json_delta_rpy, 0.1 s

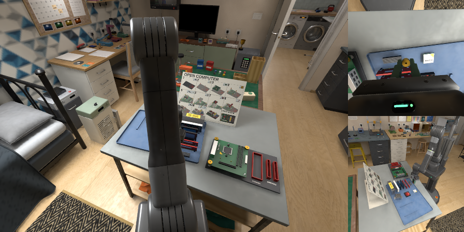R 444 -15 78, 1 0 -100, 34 94 0, 21. Base. Camera -84 -2 744, 76 -2 -65, -3 -100 0

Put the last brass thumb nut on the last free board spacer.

{"arm": {"position": {"x": -9.9, "y": -24.5, "z": 1.6}, "rotation": {"roll": -0.1, "pitch": 0.2, "yaw": 9.7}, "grip": 0.00}}
